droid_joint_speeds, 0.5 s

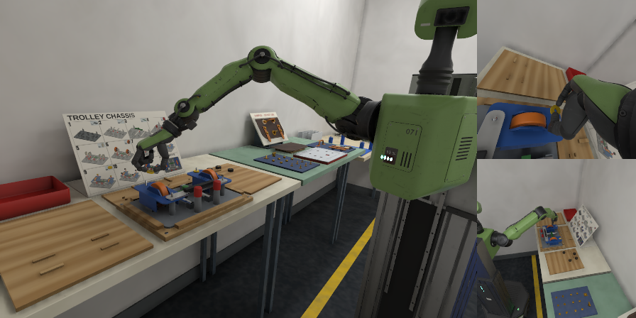R joints -47 136 79 12 141, 622 -443 121, 9 6 -99, 99 -7 9, 7, tips 18 30 107, 18 61 108, 6 44 65, -10 42 57. Torso joints 626. Base. Camera 760 341 383, -48 -84 -26, -88 48 6

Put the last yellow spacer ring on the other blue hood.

[-0.31, 0.07, -0.36, 0.21, 0.22, 1.00, 0.000, 0.000, 0.000, 0.000, 0.000, 0.000, 0.000, 0.000, 0.000, 0.000, 0.000, 0.000, 0.000, 0.000, 0.000, 0.000]
